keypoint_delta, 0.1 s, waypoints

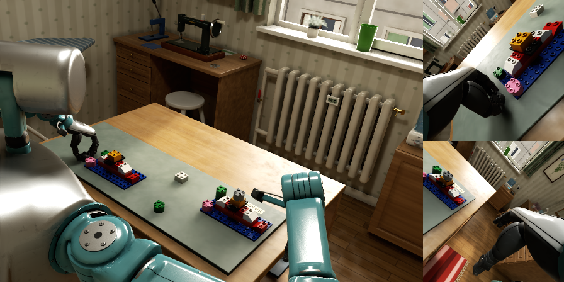R 249 588 676, 0 100 0, 61 0 79, 96, tips 15 -12 123, 21 106 124, 4 106 125. L -360 717 1184, 0 100 0, -70 0 -71, 28, tips 15 -25 124, 21 -69 125, 4 -68 125. Camera 750, 4 47 88, 100 -9 0

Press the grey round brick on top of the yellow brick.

R501501500499499500500499500 L499500499514500514490499490t501489497i500506498m500503498
